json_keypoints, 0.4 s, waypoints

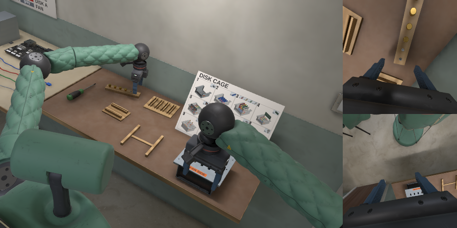R 362 -213 342, 0 0 -100, -4 100 0, 80. L 933 438 59, 0 0 -100, 94 33 0, 80. Base. Camera -243 -410 1034, 70 37 -61, 55 -82 13
{"right": {"points": [362.1, -213.2, 462.3, 363.8, -262.9, 342.2, 359.4, -163.0, 342.4]}, "left": {"points": [933.5, 437.5, 178.8, 980.4, 454.4, 58.8, 886.5, 421.4, 58.8]}, "base": [0.0, 0.0, 0.000]}

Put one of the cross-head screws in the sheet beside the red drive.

{"right": {"points": [362.4, -212.8, 462.2, 364.1, -262.4, 342.1, 359.7, -162.5, 342.4]}, "left": {"points": [931.7, 444.2, 149.9, 957.1, 452.5, 29.9, 906.7, 434.8, 30.0]}}
